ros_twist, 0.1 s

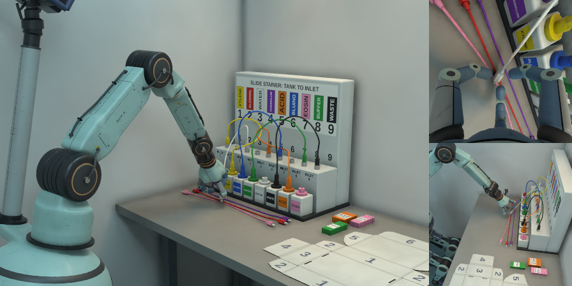R 607 174 42, 52 21 -82, 61 -77 19, 32, tips 0 -24 132, 21 12 133, -21 12 133. Base. Camera -595 -1218 610, 63 75 -21, 76 -65 0

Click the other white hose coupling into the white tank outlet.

twist: {linear: {x: 0.016, y: 0.006, z: -0.016}, angular: {x: -0.06, y: 0.01, z: 0.09}}
gripper: {position: 0.032}
thumb: {thumb_x: 0.000, thumb_y: 0.000, thumb_z: 0.000}
index: {index_x: 0.000, index_y: 0.000, index_z: 0.000}
middle: {middle_x: 0.000, middle_y: 0.000, middle_z: 0.000}
cmd_vel: {linear: {x: 0.000, y: 0.000}, angular: {z: 0.00}}
